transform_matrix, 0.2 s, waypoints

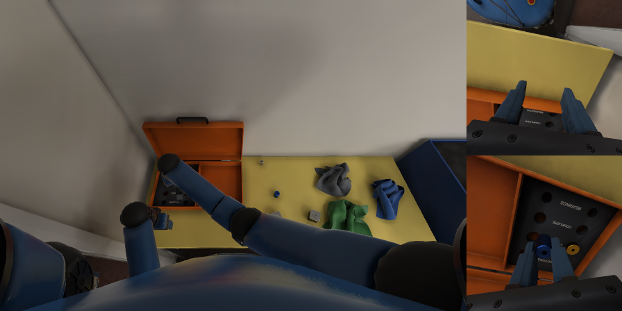R 450 229 117, 15 8 -99, -48 88 0, 23. L 275 274 113, 10 0 -100, 0 100 0, 53. Base. Head 0 57. Camera 100 0 887, 54 0 -84, 0 -100 0
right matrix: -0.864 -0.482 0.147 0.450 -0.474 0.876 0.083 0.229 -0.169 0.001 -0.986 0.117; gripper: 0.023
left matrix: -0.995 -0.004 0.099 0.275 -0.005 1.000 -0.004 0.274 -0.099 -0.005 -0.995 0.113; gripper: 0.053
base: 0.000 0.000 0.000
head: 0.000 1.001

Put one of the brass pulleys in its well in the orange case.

right matrix: -0.864 -0.482 0.147 0.448 -0.474 0.876 0.083 0.227 -0.169 0.001 -0.986 0.106; gripper: 0.018
left matrix: -0.995 -0.004 0.099 0.275 -0.005 1.000 -0.004 0.274 -0.099 -0.004 -0.995 0.113
